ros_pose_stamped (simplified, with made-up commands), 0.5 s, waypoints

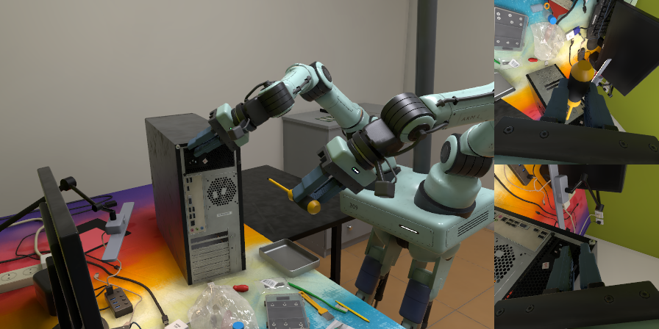R 619 -118 381, 62 -60 -50, 57 -9 82, 14. L 554 203 337, 50 -54 -67, 75 -12 66, 26. Camera 1009 738 618, -50 -81 -29, -84 54 -4
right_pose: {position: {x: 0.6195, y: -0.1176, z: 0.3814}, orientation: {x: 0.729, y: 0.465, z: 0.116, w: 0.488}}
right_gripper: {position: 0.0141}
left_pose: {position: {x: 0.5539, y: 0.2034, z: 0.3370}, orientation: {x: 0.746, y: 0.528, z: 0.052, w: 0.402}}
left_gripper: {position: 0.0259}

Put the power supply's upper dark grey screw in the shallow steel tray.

right_pose: {position: {x: 0.6195, y: -0.1177, z: 0.3814}, orientation: {x: 0.732, y: 0.463, z: 0.116, w: 0.487}}
right_gripper: {position: 0.0051}
left_pose: {position: {x: 0.5524, y: 0.2023, z: 0.3378}, orientation: {x: 0.746, y: 0.526, z: 0.052, w: 0.406}}
left_gripper: {position: 0.0001}
